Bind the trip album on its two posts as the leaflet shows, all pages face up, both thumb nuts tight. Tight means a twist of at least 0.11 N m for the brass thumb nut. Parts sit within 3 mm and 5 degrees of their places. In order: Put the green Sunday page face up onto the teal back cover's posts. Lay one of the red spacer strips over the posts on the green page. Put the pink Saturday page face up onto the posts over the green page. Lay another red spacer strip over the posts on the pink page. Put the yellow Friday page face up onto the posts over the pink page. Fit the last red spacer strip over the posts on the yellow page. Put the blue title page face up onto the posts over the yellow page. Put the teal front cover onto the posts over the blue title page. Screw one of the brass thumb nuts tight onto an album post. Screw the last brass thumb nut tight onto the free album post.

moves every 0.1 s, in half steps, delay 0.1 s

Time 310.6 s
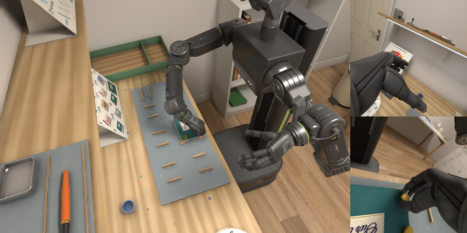C550 R511725414500600500596500471015t513524605i521551606m505553606r492534555l482533550e494666491 L537634335415541532538508592081t513510603i518411604m503410605r489410602l476412586e621684350

Ri499496498l501500498
R502498503500502500500t501512497m500494498r500500497
R502500503500534500500l501500498
R502500503501574502500r500500498
R502498503500606503500e475462568
R501498502498618501500t501513496i499495498m500493497r500500498l500500498
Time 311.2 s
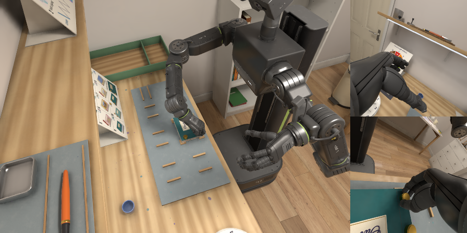C550 R510726415499600501589501455013t513526605i520552605m505552606r492534552l483533547e492666495 L537634335415541532538508592081t513510603i518411604m503410605r489410602l476412586e621684350

R501498502497610500500t502514496i498494498m500492497r500500498e490412534
R501498502496594498500t501515495i498493498m500491496r500500498l500500498
R502498503496580498500r500500498
R504500505497574500500r500501498l500501499e518418477
R504500505499574498500m499492497l500501499e505478496
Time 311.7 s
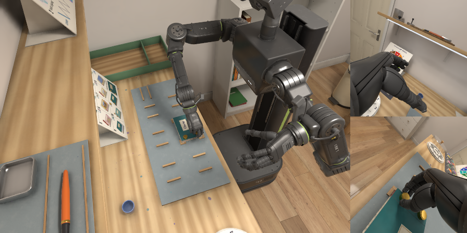C550 R510726414499600501533501406013t513526605i520552605m506552606r492533549l482533545e491647501 L537634336415541532538508592081t513510603i518411604m503410605r489410602l476412586e621684350

R502498503499576498500
R500498503497584500500
R500498503498600501500
R500498500498614501500e504558465
R500498500498624501500e514536441
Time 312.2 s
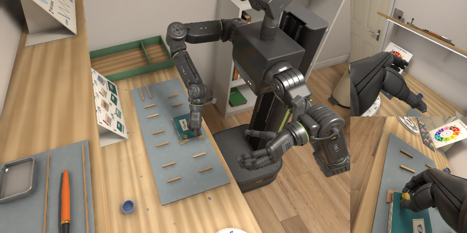C550 R511726415500600501474501403013t512527605i520552605m505553606r492534548l482534544e491650501 L537634336415541532538508592081t513510603i518411604m503410605r489410602l476412586e621684350

R500498500497626502500e528512416
R501498502498626501500e542484398
R501498502500626503500e565442378
R501498504501626502500e587412372
R501496504502616503500e594416385
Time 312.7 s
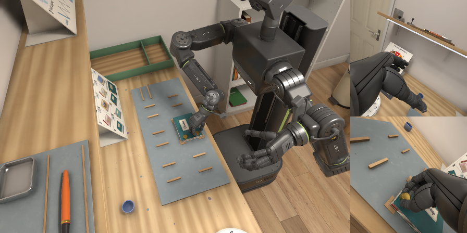C550 R511726414501600499408501461013t513527605i520552605m505552606r492534548l482534544e497651484 L537634336415541532538508592081t513510603i518411604m503410605r489410602l476412586e621684350

R501496504501578502500
R501496504501540502500
Rt501513496r500501499l500501499
Rt501510497i499495498m500493497
Rt501512496i499494498
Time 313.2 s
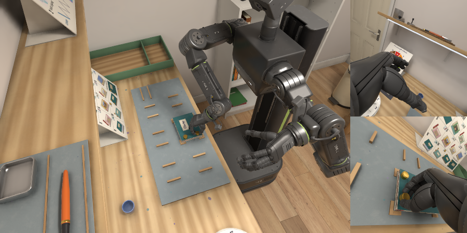C550 R511726414500600500401500513013t513526605i520552605m505552606r492535548l482534543e508640470 L537634335415541532538508592081t513510603i518411604m503410605r489410602l476412586e621684350

Rt501512497
Rt500506499i500498500m500497499
Rt500499500i500501500m500501500
Ri500501500
Rt500499500i500502500m500502500
Rt500498500i500502500m500502500
Rt500496500i500504500m500504500
Rt500495500i500505500m500506500r500500503l500499503
Rr500499503
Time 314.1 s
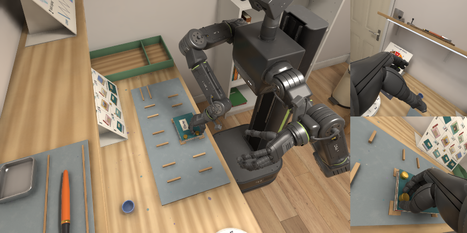C550 R510725415500600500401500514019t513523605i520554605m505554606r492535547l482535543e509640469 L537634336415541532538508592081t513510603i518411604m503410605r489410602l476412586e621684350

Rt500499500m500502500r500499506l500499505
hold
Rr500500504
Rl500500501
R501498502500488500500r500500502l500500501
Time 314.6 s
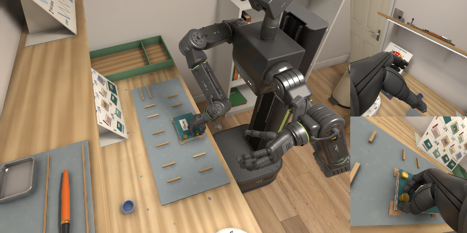C550 R510725415500600500401500514027t513519605i520559605m505559606r492534554l482533548e509640469 L537634335415541532538508592081t513510603i518411604m503410605r489410602l476412586e621684350

R501500502500472500500l501499502e488502514
R501500502500440500500e462518543
R502500503500406500500e431546582
R501500504500380500500e418562612
R500498503500368500500
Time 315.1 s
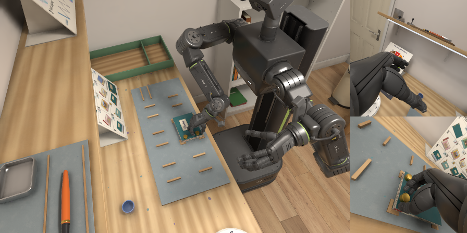C550 R511726414500600501401500483027t513519605i520559605m505559606r492534556l482532550e503643476 L538634335415541532538508592081t513510603i518411604m503410605r489410602l476412586e621684350

R500500503500366500500
R502500503500364500500e462510597
R504500505499364498500e471510586
R502500506500366497500
R501498504498380497500e507446510
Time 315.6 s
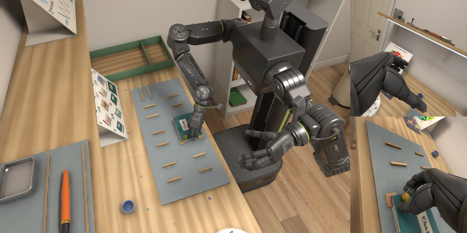C550 R511726414499600502451502413027t513519605i520559605m505559606r492534556l482532550e492648497 L537634335415541532538508592081t513510603i518411604m503410605r489410602l476412586e621684350

R497494500496402498500m501501500e508464497
R496494495494420499500t500500499m501501500
R496494495496426498500
R498498501499412498500
R501498504500390497500e497618490
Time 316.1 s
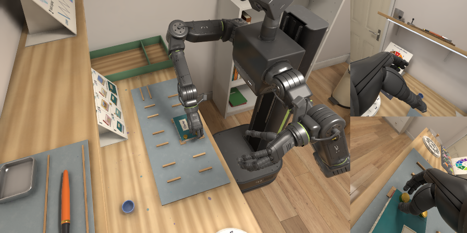C550 R511726414498600501528502404027t513520605i520559605m506559605r492534556l482532550e491648501 L538634335415541532538508592081t513510603i518411604m503410605r489410602l476412586e621684350

R502498503500372497500
R504498502499366496500e528564423
R506496501498398497500
hold
R502498503500478500500
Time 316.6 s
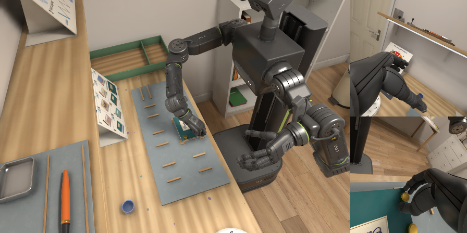C550 R510726414500600500593500463027t513519604i520559605m506559605r492534556l482532550e493666493 L537634335415541532538508592081t513510603i518411604m503410605r489410602l476412586e621684350

hold
hold
hold
Rt500504500i500495500m500495500
Ri500494500
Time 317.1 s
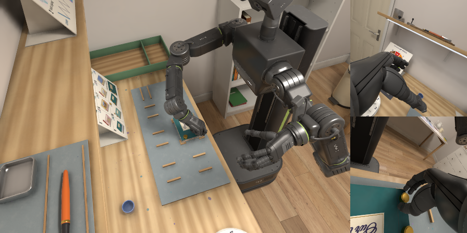C550 R511725415500600500596500472027t513519604i520559605m506559605r492534556l482532550e494667490 L537634336415541532538508592081t513510603i518411604m503410605r489410602l476412586e621684350

Ri500494500m500495500
Rt500503500i500494500m500495500
Rt500503500i500494500m500495500
Rt500499501i499499500m500495500
Rt500502500i499497499m500499499
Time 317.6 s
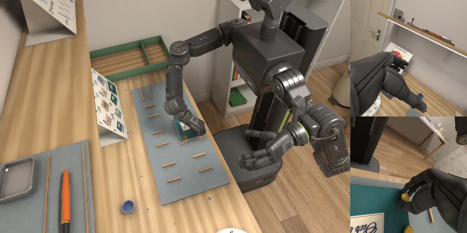C550 R511725415500600500596500472016t513523604i521551606m506552606r492534556l482532550e494667490 L537634335415541532538508592081t513510603i518411604m503410605r489410602l476412586e621684350

Rt500508498i499495498m499497498r500500498l500501499
Rt501513496i499493497m499496497l500500498
Rt501509497i499494498r500500497
R501500502498516501500t501510497i498493498m500495498l501500498
R501500502498554501500r500500498l501500498
R501498502498592501500i499492498m500495499r500500498e476472562
R500498503498616501500t502511497r500500498l500500498
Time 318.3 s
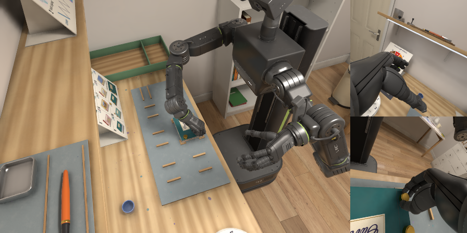C550 R511726414499600500592501462014t512524604i520551606m505551605r492534552l483533547e493666493 L537634335415541532538508592081t513510603i518411604m503410605r489410602l476412586e621684350

R500498503497616500500t502513496i499491497m500494498r500500498l500500498e485418548
R501498502497602500500i498491497r500500498
R501498502496586498500r499500498l500500498
R501498504497576500500r499500498e520400473
R504500505499572498500r500501498l500501499e511452487
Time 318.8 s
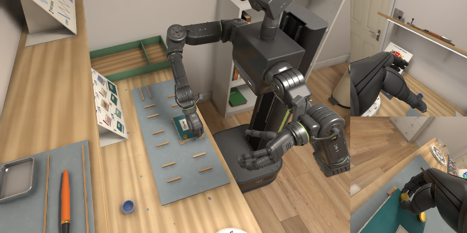C550 R510726414498600501538501407013t512525604i521550606m506550605r492534549l483533545e491649501 L537634336415541532538508592081t513510603i518411604m503410605r489410602l476412586e621684350

R504500505499574498500e492526516
R502498503499580498500
R500498503497594500500t504513496r499501499l500501499
R501498502497608502500
R501498502497620502500e511552450
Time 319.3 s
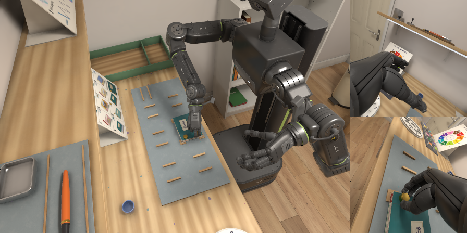C550 R511726415500600501482501402013t511525604i521550606m506551605r492535548l482534543e490650502 L537634336415541532538508592081t513510603i518411604m503410605r489410602l476412586e621684350

R501498502498626501500e524516421
R501498502498626501500t505513497m499493497r500501500e537488399
R503498500500626503500e556448380
R503496500500626503500e577414372
R502498503501626502500e598408369
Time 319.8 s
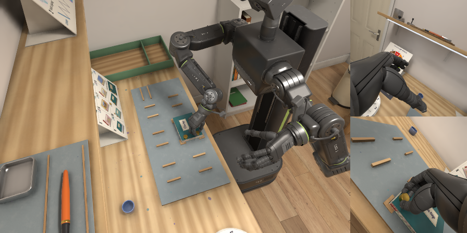C550 R510726415501600500412501453013t512524604i521550606m505550605r491536547l482535543e495653487 L537634336415541532538508592081t513510603i518411604m503410605r489410602l476412586e621684350

R502496503501598502500e582430406
hold
R501496502501522502500
hold
Ri498491497m500495498
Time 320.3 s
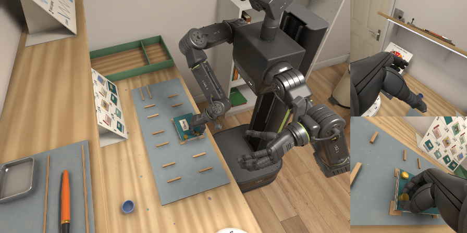C550 R510726414500600499401500512013t513524605i521550606m505550605r491536547l482535543e509640470 L537634335415541532538508592081t513510603i518411604m503410605r489410602l476412586e621684350

Rt503511497i498492498m500497499l500501500
Rt502507498i499495498m500498499
Rt500501500i500499500m500499500l500499500
Rt500499500i500500499m500500499l500499500
Rt500498500i500501500m500501500
Rt500498500i500502500m500502500
Rt500498500i500502500m500502500
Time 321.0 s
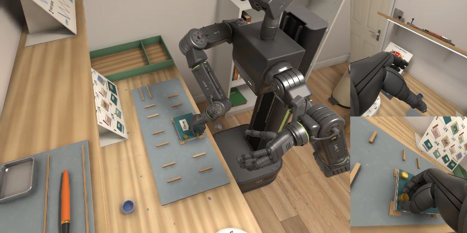C550 R510726414499600500401499513017t513522605i521552606m505552605r491536547l481534543e509640469 L537634336415541532538508592081t513510603i518411604m503410605r489410602l476412586e621684350

Rt500495500i499508500m500507500r500500501l501500501
Rt500497500r500500503l501499504
Rt500499500i499505500r500498505
Rr500499503
R502500503500496500500r500498503
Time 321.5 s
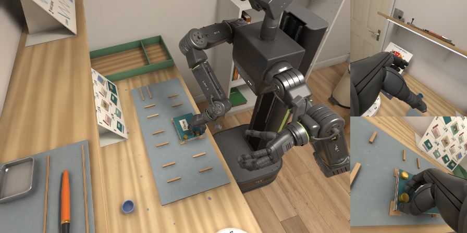C550 R510725414499600500401499513028t513519605i520560606m505559605r491535551l482533546e509640469 L537634335415541532538508592081t513510603i518411604m503410605r489410602l476412586e621684350

R502500503500482500500r500499504l500500501e491504509
R501500502500458500500r500499503l500500501e474514526
R501500502502422499500l500500501e444534563
R501500502502392499500r500500501l500500501e423558595
R501500504500374500500l500500501e424556613
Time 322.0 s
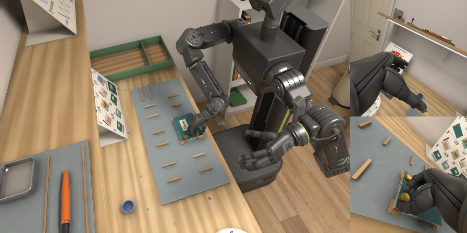C550 R511726414500600500400500491027t513519605i520560606m505559606r492534555l482533548e505642474 L538634335415541532538508592081t513510603i518411604m503410605r489410602l476412586e621684350

R501498504498366501500l500500501
R501498504498364501500l501500501e455512605
R502498503500364500500e467506591
R501500504500366497500l501500501e479494570
R501500504499370496500
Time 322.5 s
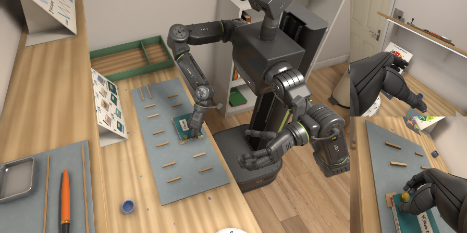C550 R511726415499600502460502408027t513519605i520560606m505559606r492534555l482533549e492648496 L537634336415541532538508592081t513510603i518411604m503410605r489410602l476412586e621684350

R498496501496390498500e509452499
R496494498494412499500i500499499
R496494495494426499500m501501500
R499496498499420498500
R500498503499400498500
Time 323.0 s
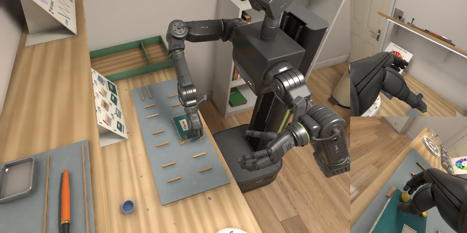C550 R511726414499600501533501405027t513519605i520559605m505559605r492534555l482533550e492645500 L538634335415541532538508592081t513510603i518411604m503410605r489410602l476412586e621684350

R502498503500380497500e506610471
R502498503499368496500
R506498501498380497500e528548420
R506498501499420498500
R504498502
